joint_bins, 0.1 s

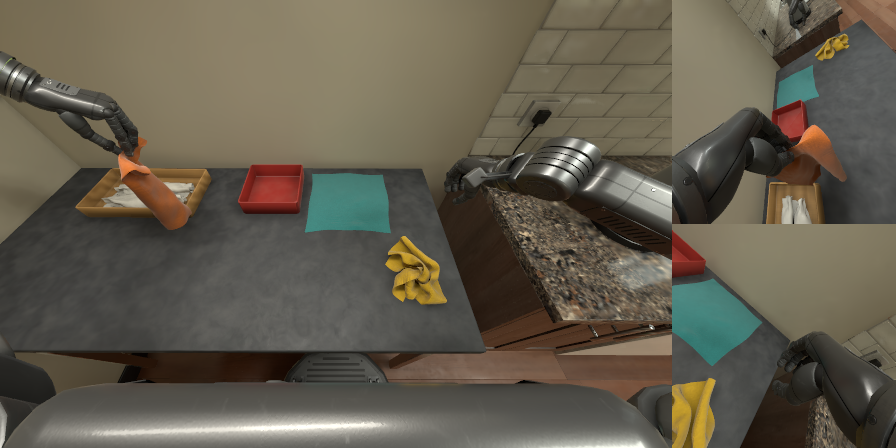R joints 67 74 -65 124 54 -62 48, 455 -287 203, 14 2 -99, 98 13 14, 22, tips 15 29 124, 21 65 125, 4 65 125, -13 65 122, -28 67 109. L joints 80 61 -46 60 106 -103 -64, 480 449 309, 2 -4 -100, -35 94 -5, 0, tips 15 -36 124, 21 -51 126, 2 -50 125, -13 -47 122, -28 -49 110. Torso joints 369. Base. Head 0 53. Camera 68 1 593, 60 0 -80, 0 -100 0

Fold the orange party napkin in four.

129 128 128 128 129 128 128 58 128 128 128 128 128 128 128 128 128 128 128 128 128 128 128 130 128 126 121 127 120 115 0 128 128 128 128 128 128 128 128 128 128 128 128 128 128 128 127 128 128 128 128 128
